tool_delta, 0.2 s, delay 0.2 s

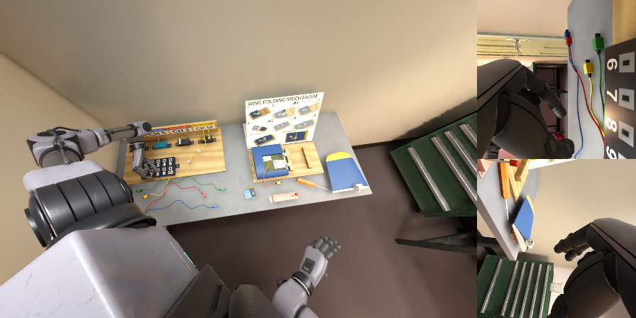R 316 669 -120, 86 51 -3, 14 -18 97, 96, tips 15 -12 123, 26 105 124, 5 106 125, -16 106 122, -40 102 103. L -438 783 227, 62 67 -42, 47 11 87, 14, tips 15 -26 125, 22 -67 126, 5 -43 74, -11 -40 66, -27 -37 59. Base. Head 46 69. Camera 873, 0 93 37, 100 0 0

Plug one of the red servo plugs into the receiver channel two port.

R499499501500500500500i500500500r500500500 L500500502500500500500t501500500i500501500m500500500r500500500l500500500 B499399415 E500500
